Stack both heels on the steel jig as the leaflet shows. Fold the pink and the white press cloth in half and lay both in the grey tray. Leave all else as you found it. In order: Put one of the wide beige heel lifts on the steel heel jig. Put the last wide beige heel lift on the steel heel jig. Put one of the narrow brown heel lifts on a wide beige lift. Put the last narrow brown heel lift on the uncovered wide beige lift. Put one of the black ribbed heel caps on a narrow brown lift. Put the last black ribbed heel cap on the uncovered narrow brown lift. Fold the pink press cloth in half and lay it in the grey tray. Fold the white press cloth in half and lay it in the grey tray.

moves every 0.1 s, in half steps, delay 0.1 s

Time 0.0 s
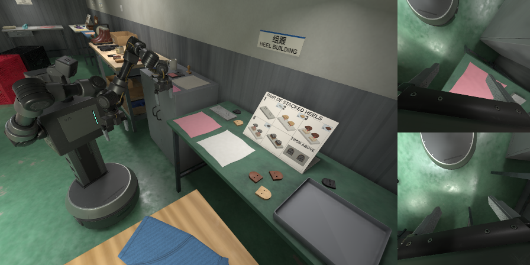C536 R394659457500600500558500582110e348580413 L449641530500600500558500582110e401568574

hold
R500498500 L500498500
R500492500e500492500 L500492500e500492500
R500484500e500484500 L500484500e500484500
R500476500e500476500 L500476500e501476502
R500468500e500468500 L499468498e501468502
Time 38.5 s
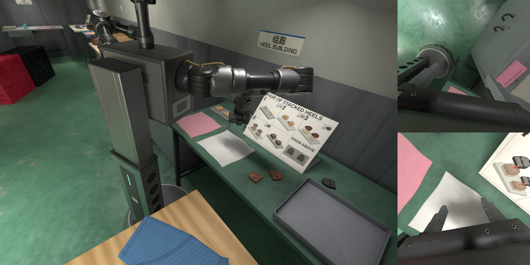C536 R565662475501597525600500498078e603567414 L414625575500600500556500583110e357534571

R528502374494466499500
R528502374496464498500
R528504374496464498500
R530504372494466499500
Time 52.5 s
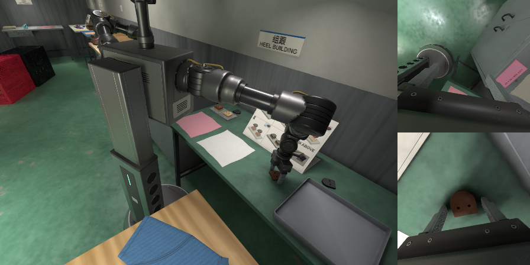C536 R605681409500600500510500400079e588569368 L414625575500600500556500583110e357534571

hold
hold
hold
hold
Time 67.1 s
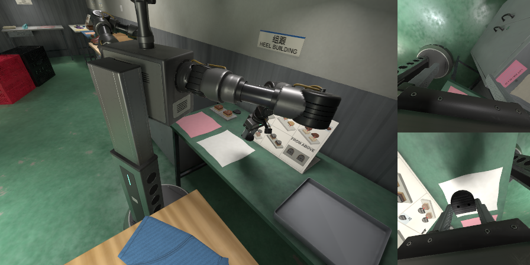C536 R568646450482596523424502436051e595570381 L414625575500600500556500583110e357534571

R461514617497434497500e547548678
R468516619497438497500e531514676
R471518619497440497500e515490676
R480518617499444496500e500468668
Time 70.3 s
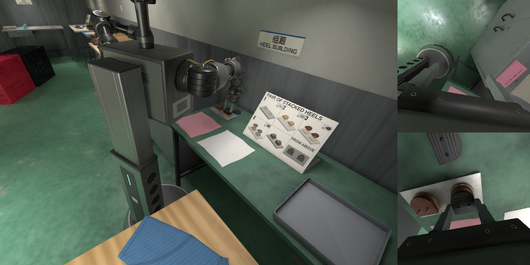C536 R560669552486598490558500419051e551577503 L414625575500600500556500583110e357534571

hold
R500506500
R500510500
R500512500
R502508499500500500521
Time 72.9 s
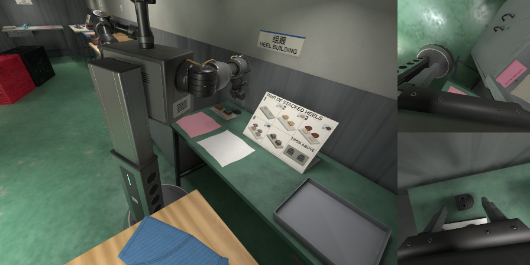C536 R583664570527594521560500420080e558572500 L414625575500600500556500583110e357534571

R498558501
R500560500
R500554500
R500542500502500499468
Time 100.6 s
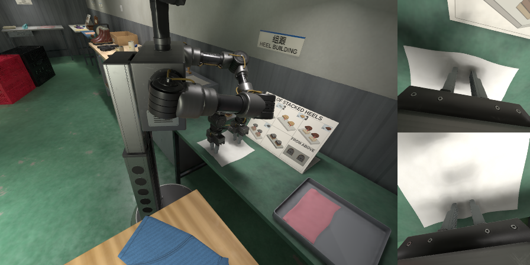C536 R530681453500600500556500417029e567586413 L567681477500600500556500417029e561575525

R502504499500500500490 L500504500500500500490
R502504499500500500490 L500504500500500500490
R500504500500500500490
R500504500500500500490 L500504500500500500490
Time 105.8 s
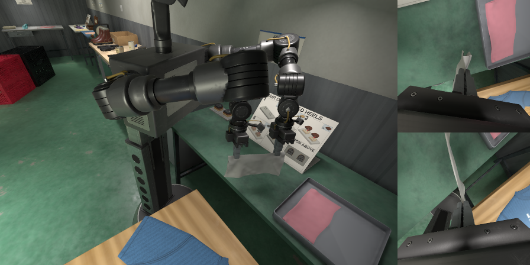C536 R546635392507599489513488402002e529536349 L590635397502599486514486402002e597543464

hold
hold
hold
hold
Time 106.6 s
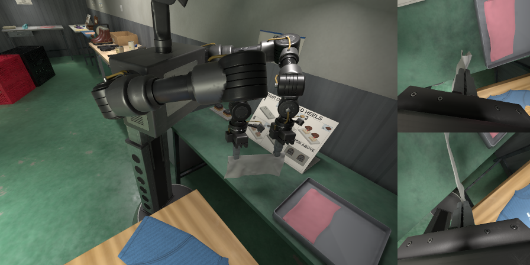C536 R546635392506599489513488402002e528536349 L590635398502599486514486402002e597543463

R497502500
R500500500500500500500 L500500500500500500500
hold
hold
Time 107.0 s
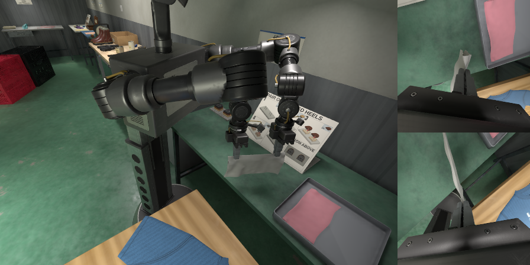C536 R546635392507599489513488402002e528536349 L590635398501599486514486402002e597543464

R497502500
hold
R505500493500498500500 L506500498499498498500
R522500482496494498500 L521500491496494498500
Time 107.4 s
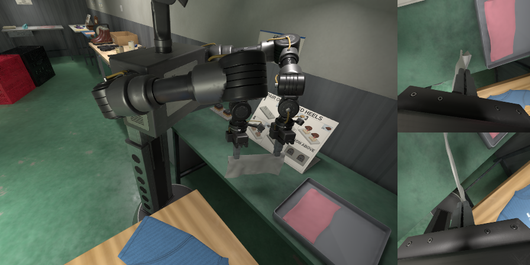C536 R546635392507599489513488402002e528536349 L590635398501599486514486402002e597543464

R545502466492490496500 L543500483492488499500
R568502450489484493500 L563500477487484497500
R587502436488480492500 L581502470483478495500
R601502425484476490500 L592502464481474492500
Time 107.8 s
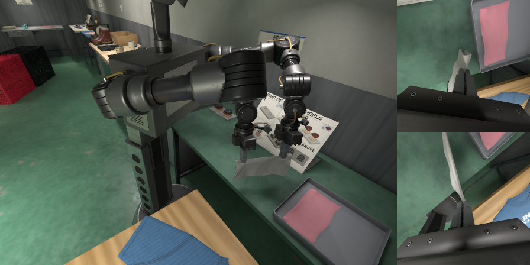C536 R557635384511598484521482404002e528536347 L600635393504598479523479405002e598546466

R611502417484474487500e499502496 L598502461480472491500
R615500416484474487500e499504496 L599500460478472489500
R617500415486474486500e502510496 L599500460480472488500
R616500418485474484500e505526491 L596502460480472488500
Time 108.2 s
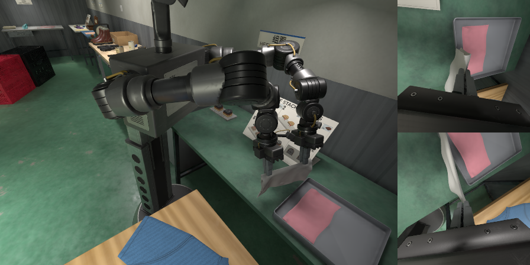C536 R577635369521595477535471411002e528537347 L617635386513594468538466414002e599551466

R613500420486474483500e505540481 L592502461481472487500
R601502428489476483500e506542482 L582502464484476487500
R587500436491480486500e505542483 L569500467486480489500
R568498450491486489500e504538489 L552498475490484490500
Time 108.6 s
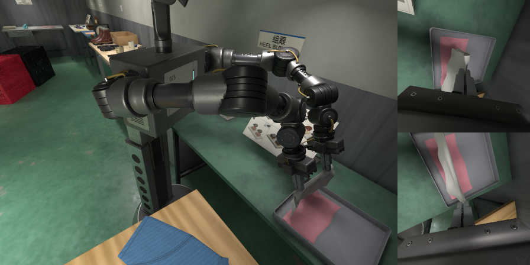C536 R599636353535590474546459421002e529543344 L636636377527588460550452428002e598556461

R543500467494492492500e503522497 L534500485494488492500
R523500484496496495500 L518500493
hold
L500498500
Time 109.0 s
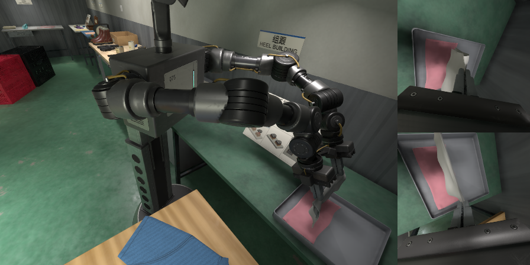C536 R610636345541587473550454426002e530549344 L644636373534584458553446435002e597559457

hold
hold
hold
hold
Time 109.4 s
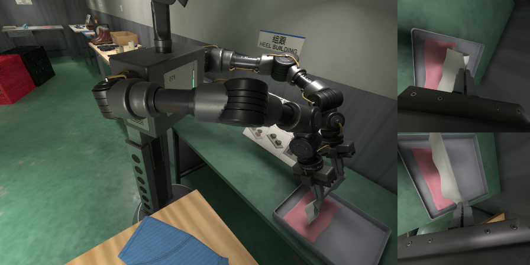C536 R610636345542587473550453427002e530549344 L644636373534584458553446435002e597559457

hold
R499498498
hold
hold
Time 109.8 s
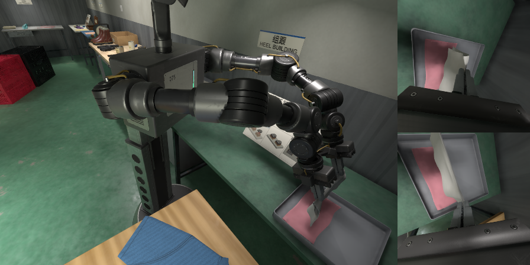C536 R610636345542587473550453427002e530549343 L644636373534584458553446435002e597559457

hold
hold
hold
hold
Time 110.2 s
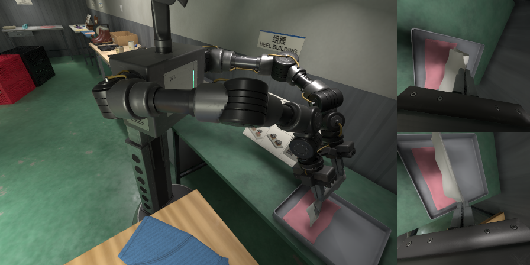C536 R610636345542587473550453427002e530549343 L644636373534584458553446435002e597559457

R513498484496500495500e501514494 L514498486492498494500
R527498467491502492500e503526497 L529498469484500487500
R542498450484504487500e505534503 L545500450475500479500
R553502439482506484500e509544511 L557504438468500474500
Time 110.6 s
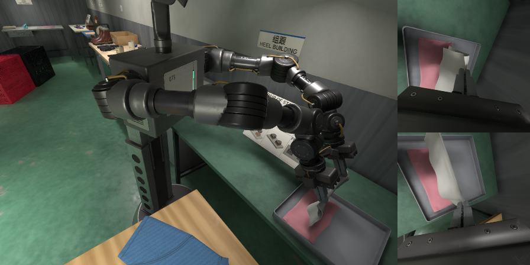C536 R613635342544585470548450428002e530551343 L647636370538580454551440438002e597561457

R556520436480506482500e515558521 L559522436467500473500
R547544446483504485500e511572522 L548542448473500476500
R516568479492502494500e504572512 L519566482488500489500
R489582512503500503500e498560504 L490582513505500503500
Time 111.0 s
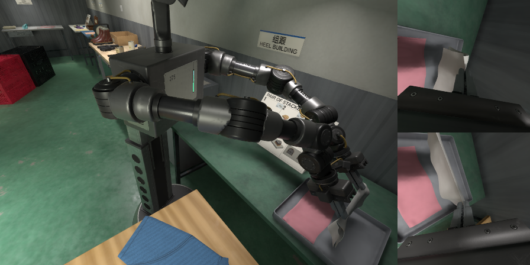C536 R623640330551575459540437434002e532563347 L658640358549562439539421452002e595575452

R468578537510498510500 L471580537519500513500
R457574548516496513500 L459576551525500521500
R454568551516496513500 L456566554527500524500
R456564551516496513500 L458564553529498523500
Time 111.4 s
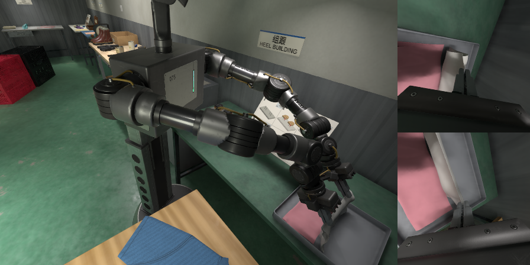C536 R618656335547580464544443430002e532573347 L653657363544571445545430445002e593581451

R457558548516498513500 L459558551526498520500
R458550547514498511500 L459550551524500519500
R458544547513498513500 L461544550522500518500
R460540546512498511500 L461542547522500518500e492498491
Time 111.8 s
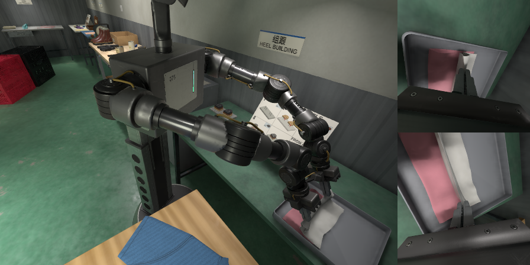C536 R610668346541588474550455426002e531578345 L644669374532586460554448434002e593582450

R466534538510498510500 L468534539517500515500
R475526526508498506500 L477522529513500510500
R486514514 L487514519
R494504505
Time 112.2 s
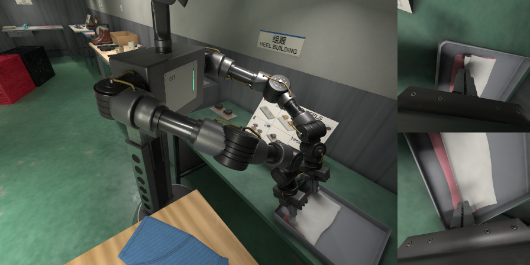C536 R603676354536592482553464424002e530581345 L638676382524593471558462428002e592582450

L500500503501500502500
hold
L500500500
R499500498501500502512 L500500500502498499512
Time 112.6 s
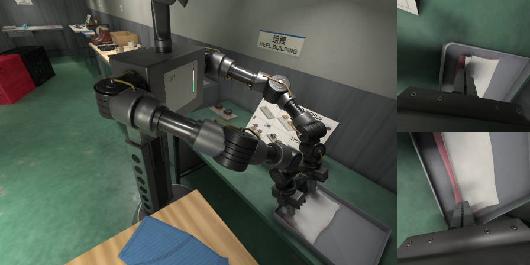C536 R603676355536592482554464424002e530581345 L637677383522593472559464427002e592583449

hold
L501500502500500500500
hold
R500494503500500500504 L497496500500500500504
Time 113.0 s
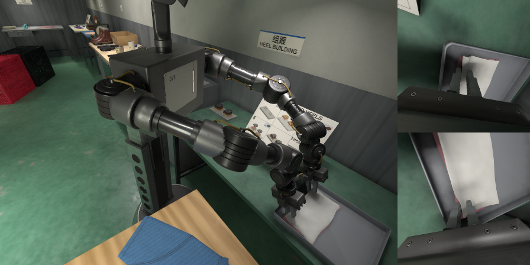C536 R602676355535592483554465423014e530581344 L637677383523593472559464428014e592583449

R494478505 L493478504
R486458509499500498522 L485456507500500500522
R474432503 L474432503
R461412493 L462412492
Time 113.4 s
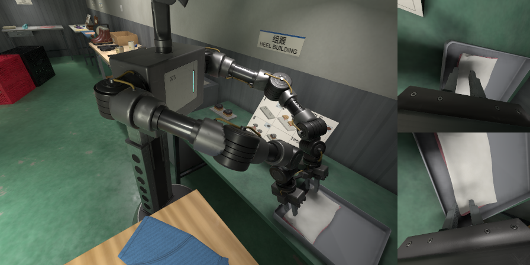C536 R600670356535592482554464424039e529575340 L635671384523593472559464428039e595576454

R452404470 L452404470
R445408449501500502500 L443406449e495436475
R444414437 L442412439
R449422441 L448422442
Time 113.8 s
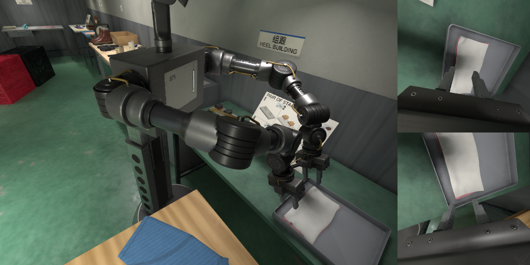C536 R590651349536592482554464424040e521560324 L625651377523593472559464428040e595563451

R459438453 L460440455
R473458470 L473458470
R486478486 L486478486
R495492494 L496492495
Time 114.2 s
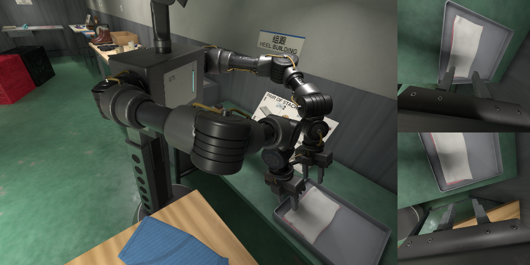C536 R582639341536592483554465424040e515553317 L617639369523593472559464428040e592557446

hold
hold
hold
hold
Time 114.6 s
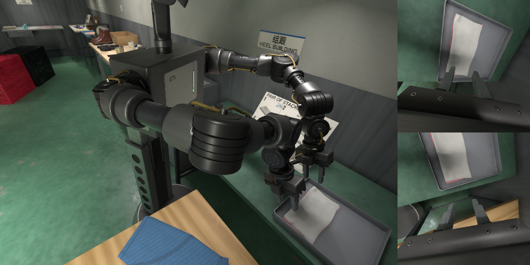C536 R582639340535592483554465423040e514553316 L617639369523593472559464428040e592557446

hold
L500500500
hold
hold
R500498500
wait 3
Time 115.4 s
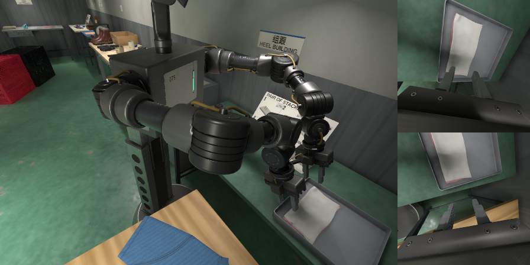C536 R582639340535592483554465423040e514553317 L617639369523593472559464428040e592557446

hold
hold
hold
hold
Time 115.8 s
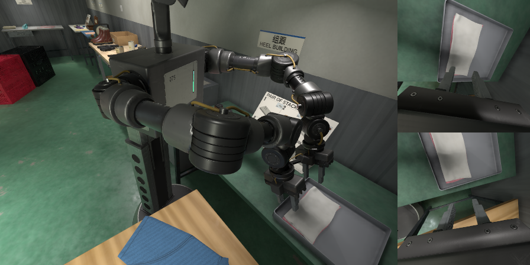C536 R582639340535592483554465423040e514553317 L617639369523593472559464428040e592557446

hold
hold
hold
hold
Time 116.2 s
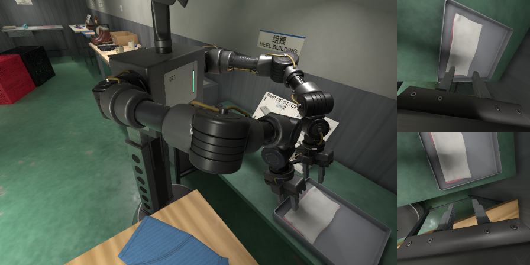C536 R582639340535592483554465423040e514553317 L617639369523593472559464428040e592557446

done
